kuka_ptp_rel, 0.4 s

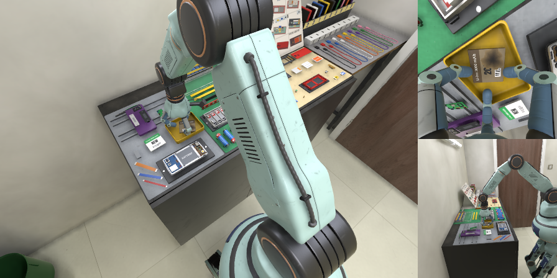R joints 3 35 100 1 40 -123, 505 -28 14, -1 0 -100, -49 87 1, 51, tips 0 -38 139, 32 20 138, -21 12 133. Torso joints 304. Camera 29 169 643, 47 -33 -82, -57 -82 0

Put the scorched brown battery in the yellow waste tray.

GRIP(54.0)
SET_thumb({thumb_x 0.0, thumb_y -11.5, thumb_z 5.4})
SET_index({index_x 9.4, index_y 13.3, index_z 6.5})
SET_middle({middle_x -2.1, middle_y 1.5, middle_z 0.1})
